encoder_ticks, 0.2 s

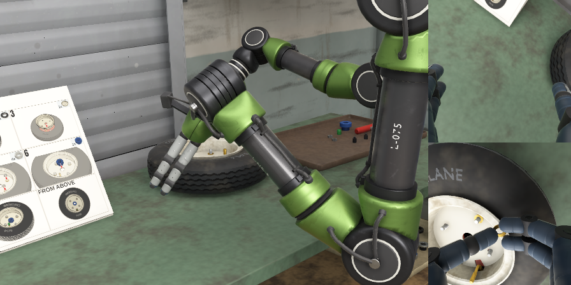R joints -6 47 60 45 -86 113, 751 -48 94, 8 15 -99, -21 -97 -16, 2, tips 0 -10 129, 12 8 130, -12 9 131. L joints 24 -2 140 48 -93 106, 499 297 152, 58 10 -81, 43 -88 20, 126, tips 0 75 146, 12 -74 146, -12 -74 146. Torso joints 587. Base. Camera -339 933 505, 72 -63 -29, -66 -75 -4
1975,2584,2728,2562,1074,3331,2,0,-10,129,12,8,130,-12,9,131,2325,2021,3639,2595,989,3249,126,0,75,146,12,-74,146,-12,-74,146,587,0,0,2048

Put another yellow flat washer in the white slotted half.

1905,2640,2600,2597,1085,3186,1,0,-10,129,12,9,131,-12,8,130,2325,2021,3639,2596,989,3248,126,0,74,146,12,-74,146,-12,-73,147,587,0,0,2048
